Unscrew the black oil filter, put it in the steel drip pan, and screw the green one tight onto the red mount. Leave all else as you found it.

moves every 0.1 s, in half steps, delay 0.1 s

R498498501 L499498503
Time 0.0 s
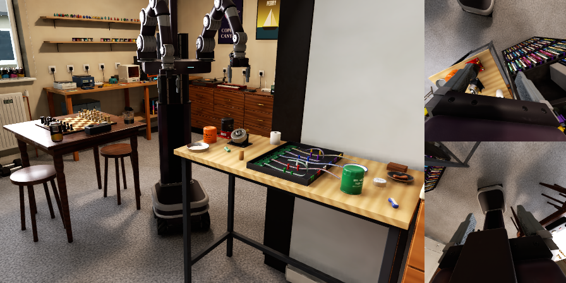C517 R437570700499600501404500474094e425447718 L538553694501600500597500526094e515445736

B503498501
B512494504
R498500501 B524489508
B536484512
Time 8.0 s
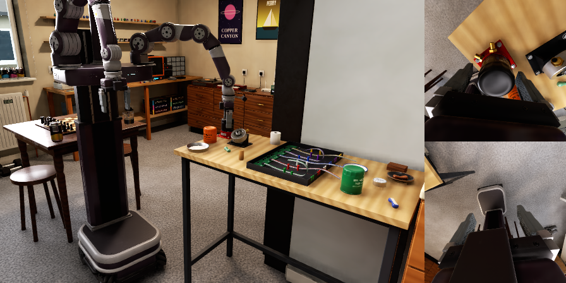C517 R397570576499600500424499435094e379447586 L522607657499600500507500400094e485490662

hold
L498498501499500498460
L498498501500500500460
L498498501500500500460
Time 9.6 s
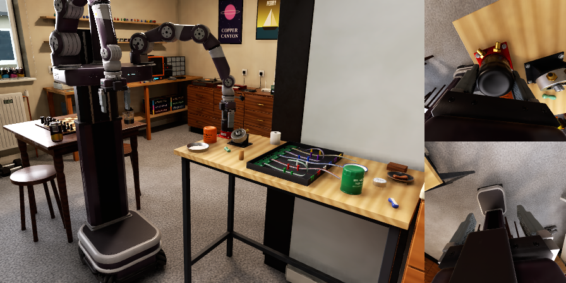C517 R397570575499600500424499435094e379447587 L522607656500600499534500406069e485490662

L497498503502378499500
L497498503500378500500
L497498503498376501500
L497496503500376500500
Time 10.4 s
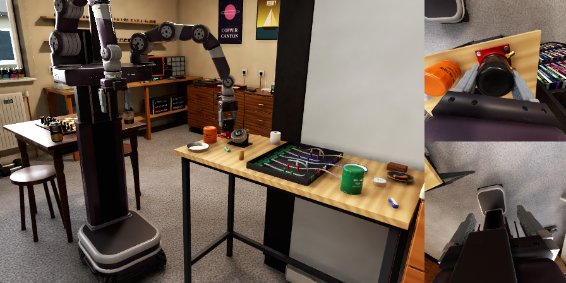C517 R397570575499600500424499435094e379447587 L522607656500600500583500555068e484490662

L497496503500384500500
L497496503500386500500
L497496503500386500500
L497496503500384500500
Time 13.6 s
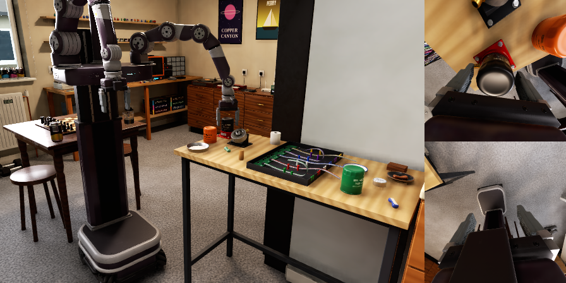C517 R397570576499600500424499435094e379447587 L522606657500600500401500486089e485490662

L498498501500614500500
L496498502498614501500
L496498502498614501500
L496498502500614500500
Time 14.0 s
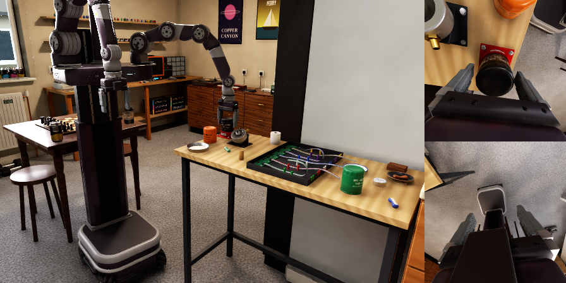C517 R397570576499600500424499435094e379447587 L522606657500600500430500572089e485490662

L497498499499614498500
L497498499499612498500
L498496501500612500500
L498496501500612500500
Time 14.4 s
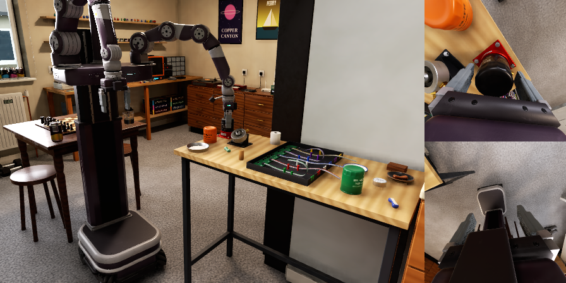C517 R397570576499600500424499435094e379447587 L522607657500600500507500600089e485490662

L498498501500612500500
L498498501500614500500
L497496499500614500500
L497496499499614498500
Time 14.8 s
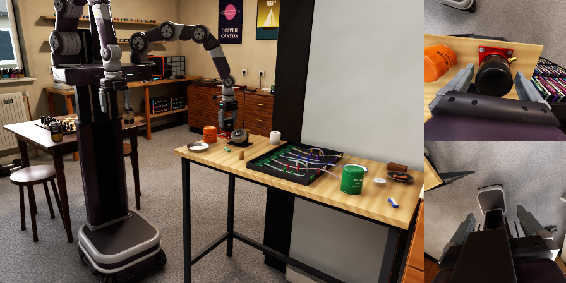C517 R397570576499600500424499435094e379447587 L522607657500600500571500570089e485491662

L498498501499612498500
L496498502499612498500
L496498502500614500500
L496496500500614500500
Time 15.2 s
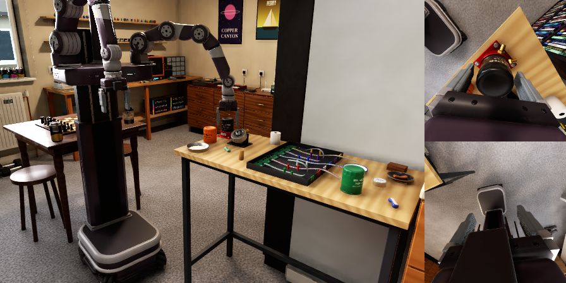C517 R397570576499600500424499435094e379447587 L522606657500600500599500483089e484490662

L497498499500612500500
L498498501499612498500
Re498500501 L498498501499612498500e506496499
L498496501499614498500
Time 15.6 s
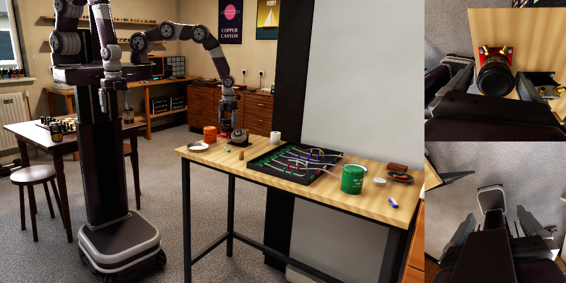C517 R397570576499600500424499435094e379447587 L522607657500600500554500416089e484491662

L496498500500588500500
L496498500500544500500
L497498499500512500500
hold
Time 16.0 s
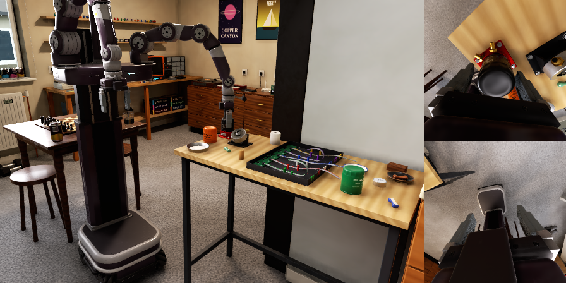C517 R397570576499600500424499435094e379447587 L522606657500600500506500400089e485490662

L498496501500500500460
L496496502500500500460
L496498502500498500460
L497498503500498500490
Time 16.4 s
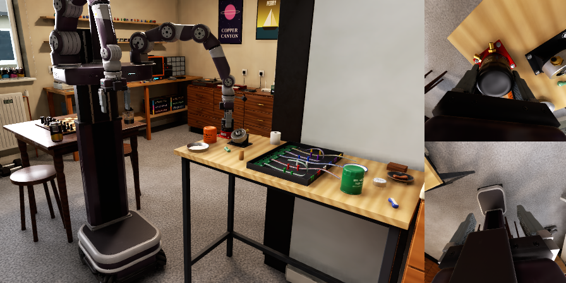C517 R397570575499600500424499435094e379447587 L522606656500600500506500400068e485490662

L497498503500474500490
L497496503500430500490
L497496503500398500500
L497496503500386500500
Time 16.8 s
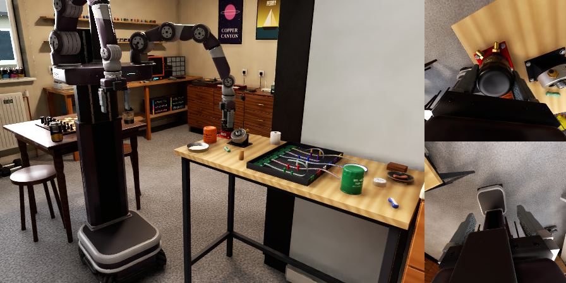C517 R397570575499600500424499435094e379447587 L522606656500600500537500407068e485490662

L497496503500384500500
L497496503500386500500
L497496503500386500500
L497496503500386500500
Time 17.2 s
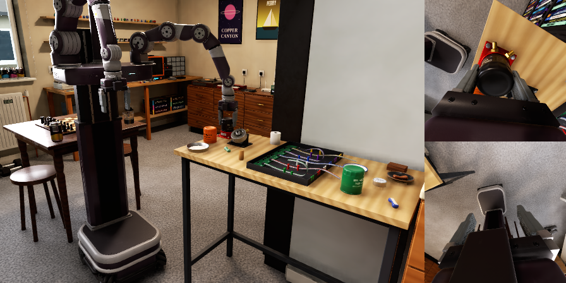C517 R397570575499600500424499435094e379447587 L522606656500600500594500465068e485490662

L497494503500384500500
L497494503501384502500
L497494503501384502500
L497494503501384502500
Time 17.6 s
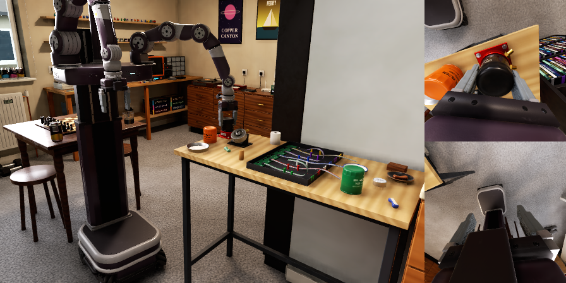C517 R397570575499600500424499435094e379447587 L522606656500600500589500546068e485490662

L497494503500386500500
L497494503500384500500
L497494503500384500500
L497492503500384500500
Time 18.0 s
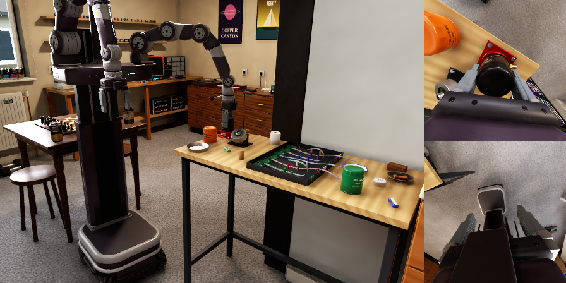C517 R397570575499600500424499435094e379447587 L522606656500600500525500597068e485490662

L497492503500386500500
L497492503500386500500
L497492503500384500500
L498492505500384500500
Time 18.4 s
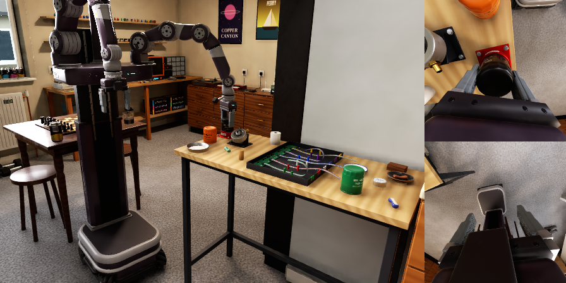C517 R398570575499600500424499435094e379447587 L522606656500600500454500589068e485490662

L498492505500384500500
L498492505500384500500
L498490505501386502500
L498490505501384502500
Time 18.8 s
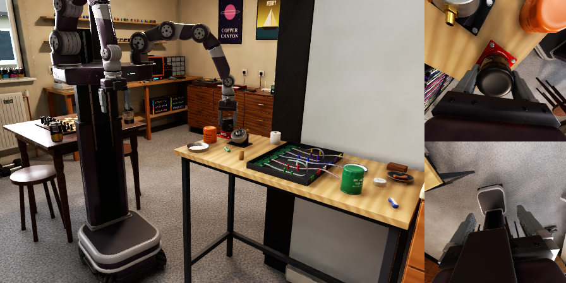C517 R397570575499600500424499435094e379447587 L522606656500600500403500525068e484490662

L497490503501384502500
L497490503501384502500
L497490503501386502500
L497490503500386500500
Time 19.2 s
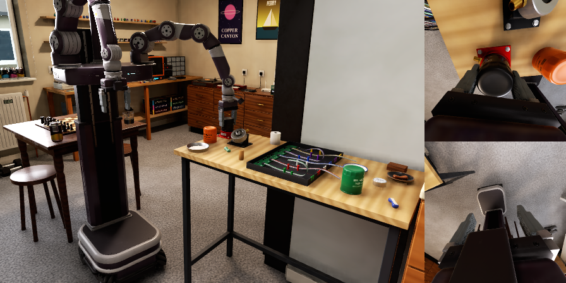C517 R398570575499600500424499435094e379447587 L522606656500600500423500437068e484490662

L497490503500410500500
L497490503500452500500
hold
hold
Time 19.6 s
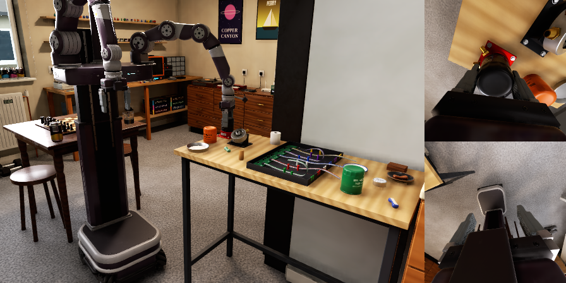C517 R398570575499600500424499435094e379447587 L522606656500600500464500407068e484490662

hold
L497490503500500500522
hold
hold
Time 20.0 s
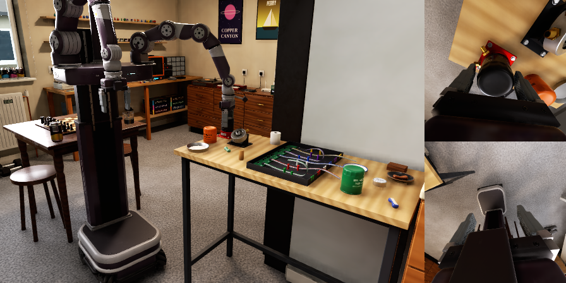C517 R398570575499600500424499435094e379447587 L522606656500600500464500407082e484489662

hold
L500498500500524500500
L498498501500568500500
L496498502500602500500
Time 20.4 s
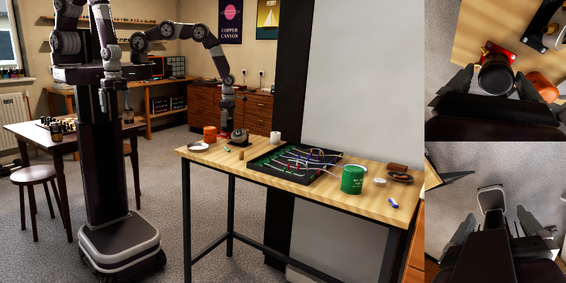C517 R397570576499600500424499435094e379447587 L522605657500600500458500409090e484489662

L496498500500612500500
L497498499499614498500
L497498499497614499500
L498498501500614500500
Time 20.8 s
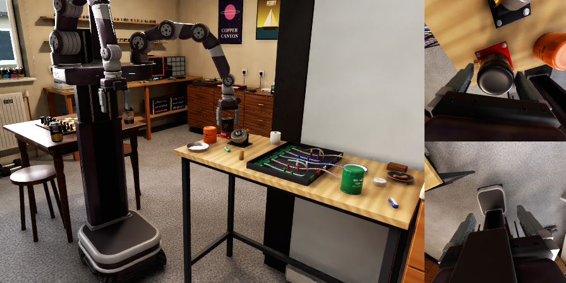C517 R397570576499600500424499435094e379447587 L522605657500600500403500476090e484489662

L498498501500612500500
L498498501500614500500
L496498502500614500500
L496498500500612500500
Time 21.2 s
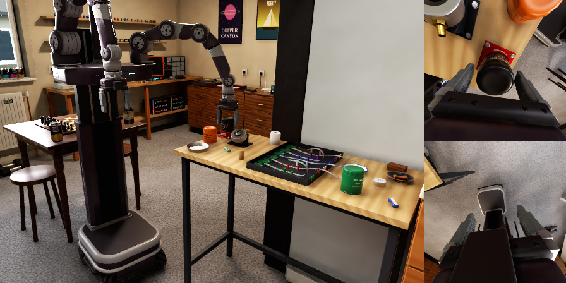C517 R397570576499600500424499435094e379447587 L522605657500600500412500547090e484490662

L497498499500612500500
L498498501500612500500
L498498501498614501500
L498498501498614501500
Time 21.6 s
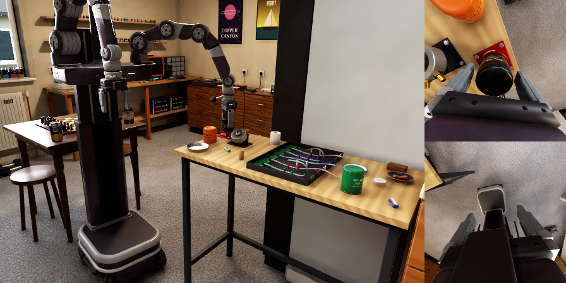C517 R397570576499600500424499435094e379447587 L522606657500600501475499597090e484490662

L498498501499614498500
L496498500499612498500
L496498500500614500500
L498498501500614500500
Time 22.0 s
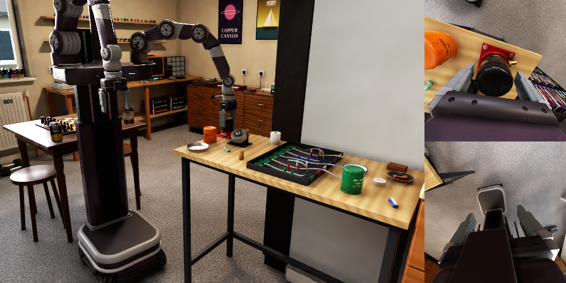C517 R397570576499600500424499435094e379447587 L522606657500600500563500577090e484490662

L498498501499614498500
L498498501499612498500
L498496501500614500500
L496498500500614500500
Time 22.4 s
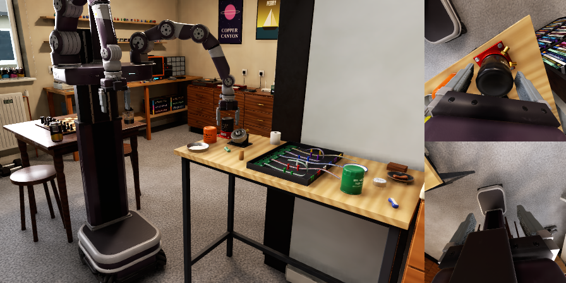C517 R397570576499600500424499435094e379447587 L522606657500600500600500505090e484490662

L497498499499612498500
L498498501499612498500
L498498501499614498500
L496498502500614500500
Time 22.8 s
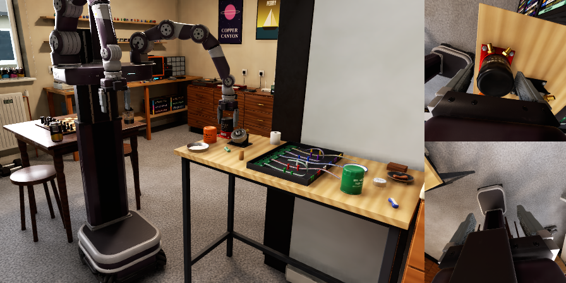C517 R397570576499600500424499435094e379447587 L522606657500600500570500429090e484490662

L498498501500614500500
L497498499499588498500
L497498499499544498500
hold
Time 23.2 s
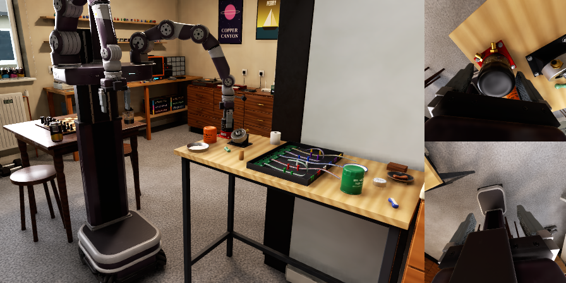C517 R397570576499600500424499435094e379447587 L522606657500600500507500400090e484491662

hold
L498496501500498500460
L498496501500500500460
L498498501500500500460
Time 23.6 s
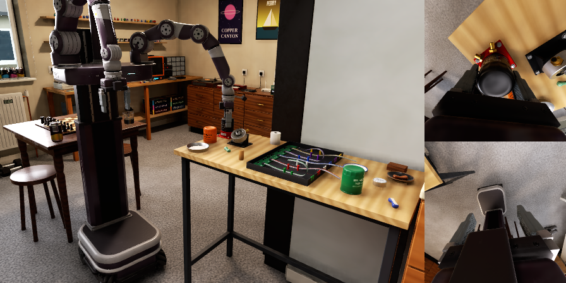C517 R397570576499600500424499435094e379447587 L522606657500600500506500400071e484491662

L497498503500500500490
L497496503500474500490
L497496503500430500490
L497496503500398500500
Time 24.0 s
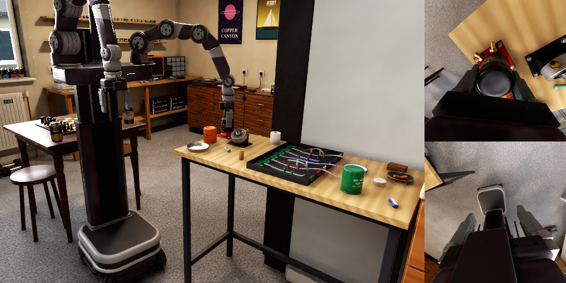C517 R397570575499600500424499435094e379447587 L522606656500600500519500402068e484491662

L497496503500386500500
L497496503500384500500
L497496503500384500500
L497496503501386502500
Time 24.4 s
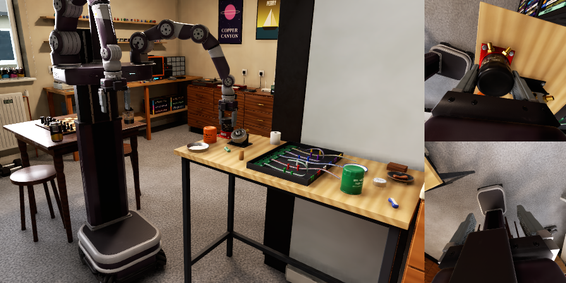C517 R397570575499600500424499435094e379447587 L522606656500600500585500447068e484490662

L497494503501384502500
L497494503501384502500
L497494503501386502500
L497494503501386502500
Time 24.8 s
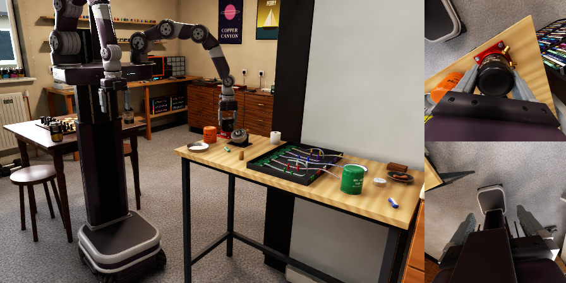C517 R397570575499600500424499435094e379447587 L522606656501600500596499527068e483490662

L497494503500384500500
L497494503500384500500
L497492503500386500500
L497492503500384500500
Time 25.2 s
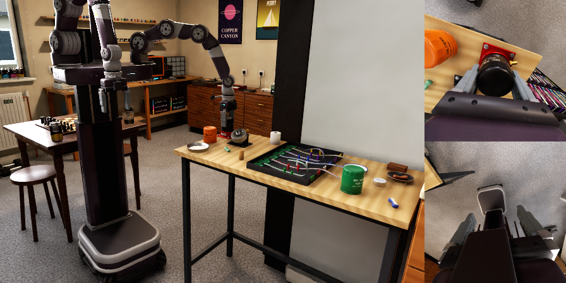C517 R397570575499600500424499435094e379447587 L522606656500600501544499590068e483490662

L497492503500384500500
L497492503500386500500
L497492503500384500500
L497492503500384500500
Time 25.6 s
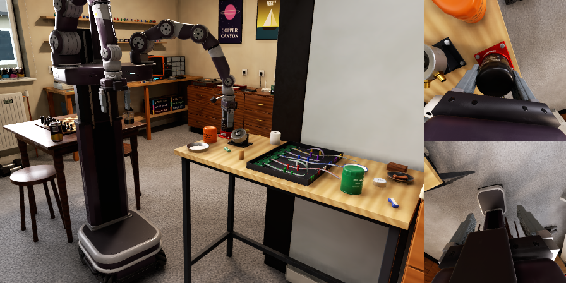C517 R397570575499600500424499435094e379447587 L522606656500600500464500593068e483490662

L497492503500384500500
L497490503500386500500
L497490503500384500500
L497490503500386500500
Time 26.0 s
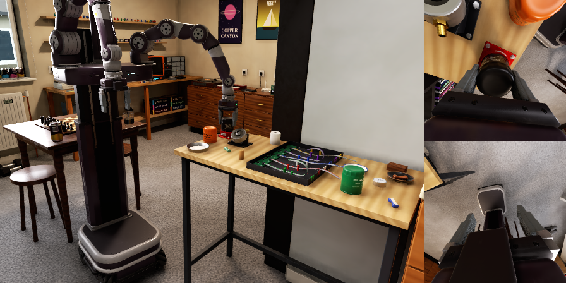C517 R398570575499600500424499435094e379447587 L522606656500600500411500545068e483490662

L497490503500384500500
L497490503500384500500
L497490503500384500500
L497490503500384500500
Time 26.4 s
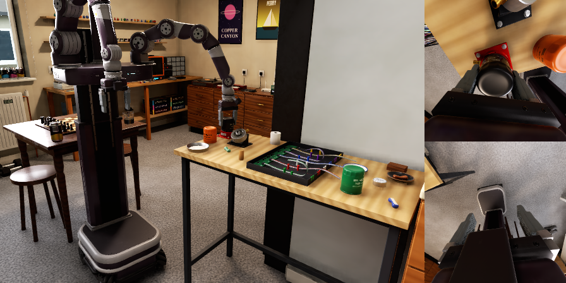C517 R398570575499600500424499435094e379447587 L522606656500600500411500454068e483490662

L497488503500384500500
L497488503500410500500
L497488503500454500500
hold
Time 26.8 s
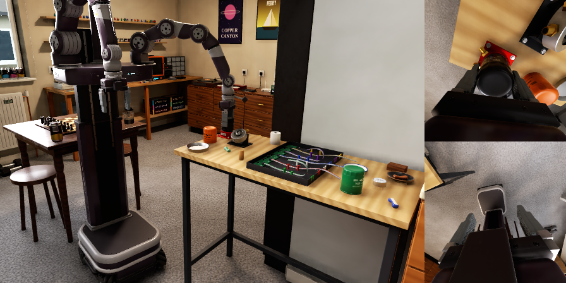C517 R398570575499600500424499435094e379447587 L522606656500600500462500408068e483490662

hold
L497488503500500500521
hold
hold
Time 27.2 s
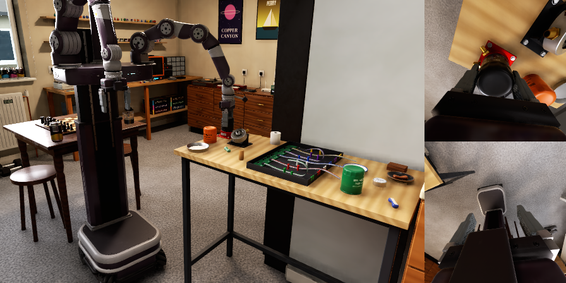C517 R398570575499600500424499435094e379447587 L522605656501600500463500407085e483490662

hold
L497500499501506502500
L497500499500546500500
L498500501500588500500
